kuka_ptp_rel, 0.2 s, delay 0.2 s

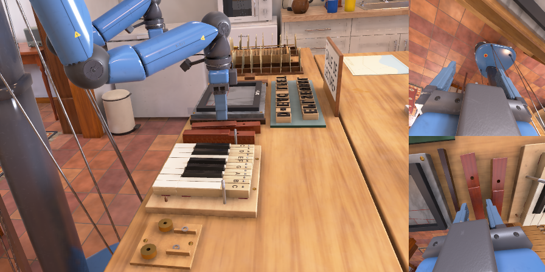R joints -20 4 99 0 -102 34, 438 -89 945, 0 -1 -100, -25 -97 0, 42. L joints 21 -17 131 0 -114 -21, 300 300 1010, 0 0 -100, 0 -100 0, 94. Torso joints 830. Base. Camera 267 -950 1294, 12 89 -43, 98 -17 -9

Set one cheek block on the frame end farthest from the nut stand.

R: PTP_REL {A1 0.27, A2 0.04, A3 -1.90, A4 0.39, A5 1.54, A6 -0.19}
L: PTP_REL {A1 -0.09, A2 -0.03, A3 0.06, A4 -0.02, A5 -0.01, A6 0.09}
